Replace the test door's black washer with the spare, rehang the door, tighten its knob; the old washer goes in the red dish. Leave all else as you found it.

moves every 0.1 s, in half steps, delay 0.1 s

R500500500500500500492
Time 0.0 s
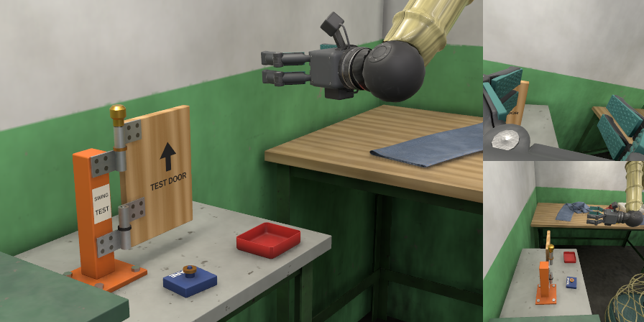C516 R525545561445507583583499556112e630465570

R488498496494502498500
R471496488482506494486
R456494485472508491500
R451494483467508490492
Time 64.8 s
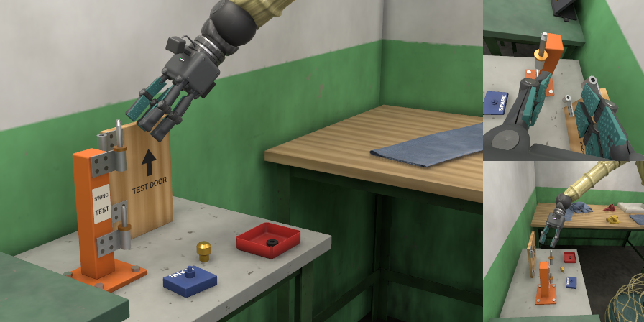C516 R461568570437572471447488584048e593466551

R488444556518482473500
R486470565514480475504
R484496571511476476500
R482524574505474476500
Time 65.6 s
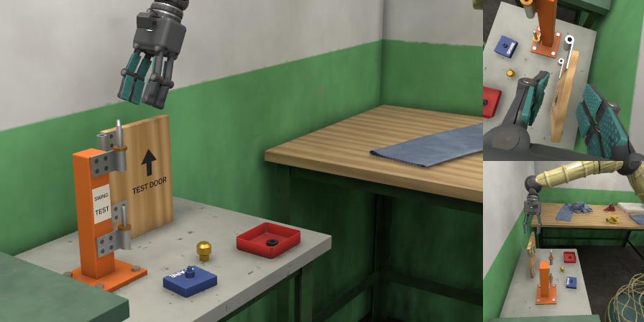C516 R455566597473590467421499562052e568483548

R497516510
R500506503500500500500
hold
hold
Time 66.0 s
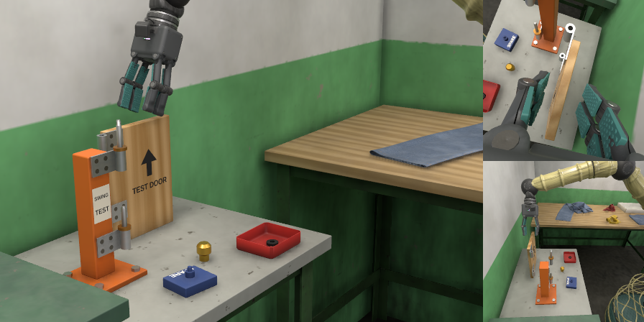C516 R455569600475591466420500559052e564489552

R494518491500500500495
R489534484500500500489
R486546482
R488548483500500500495
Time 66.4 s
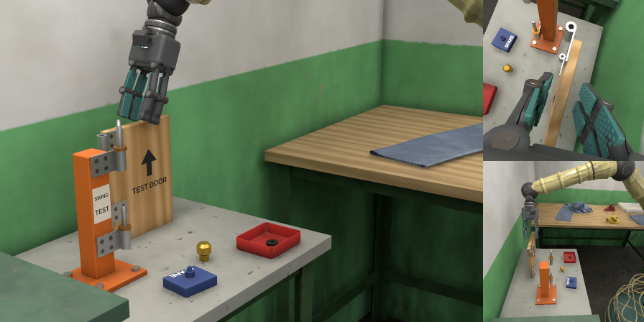C516 R453574598475591466420500559041e563490552

R489544482
R489536484
R494522491
hold
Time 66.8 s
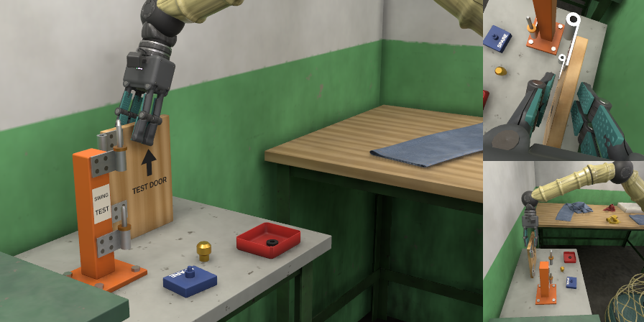C516 R451583594475591466419501559037e560493551

hold
R500498500500500500464
hold
hold
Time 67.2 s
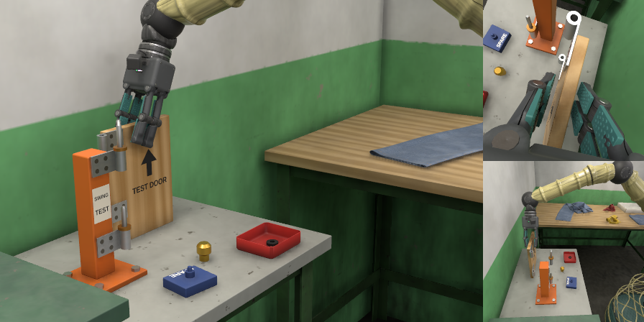C516 R451583594475591466420500559030e560493551

hold
hold
hold
R502474497
R510448490
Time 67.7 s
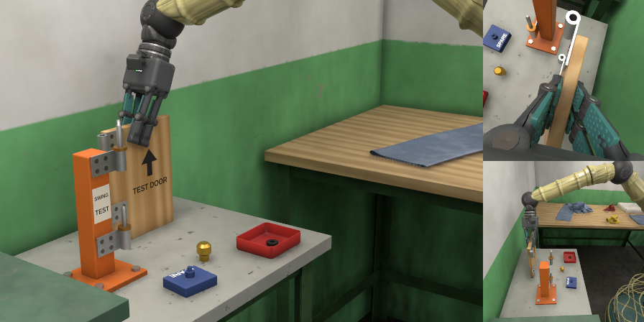C516 R451583594476591466419501559016e560494551

R530428470
R552424452
R564424443
R560432440
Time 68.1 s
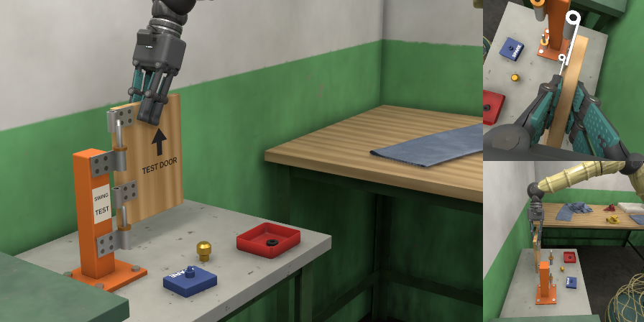C516 R459569587475591466420500560016e567482546

R540448437
R514462438
R491482446
R479494459
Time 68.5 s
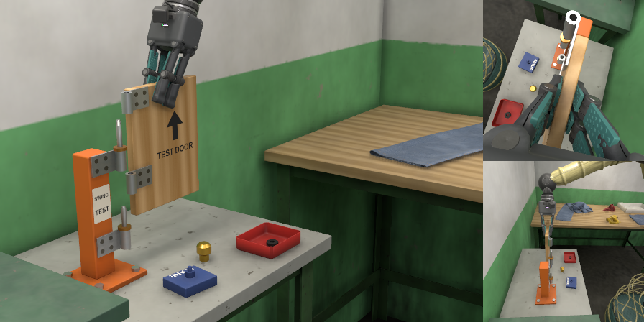C516 R466560574475591466420500559016e576469535

R484500478
hold
hold
hold
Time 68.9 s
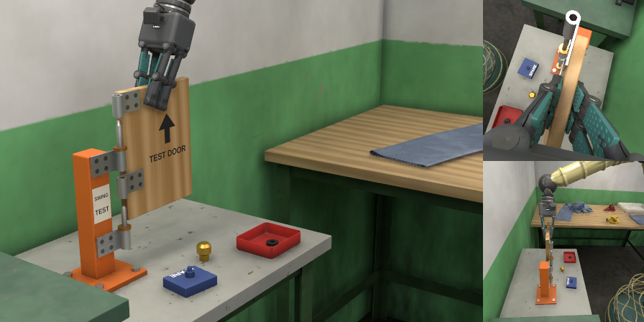C516 R463560570475591466420500559016e575469532

hold
R500500497
R501502498
R500504500
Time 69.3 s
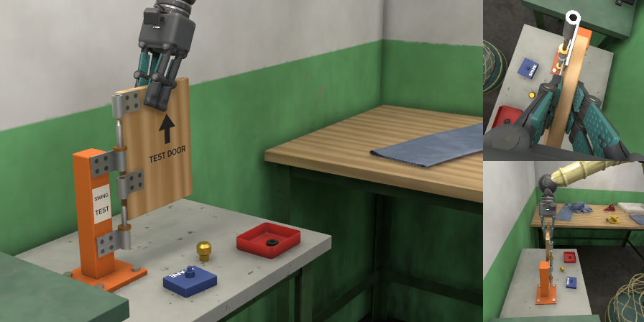C516 R463561570475591466420500559016e575469532

R502504501
R500506500
R501506498
hold
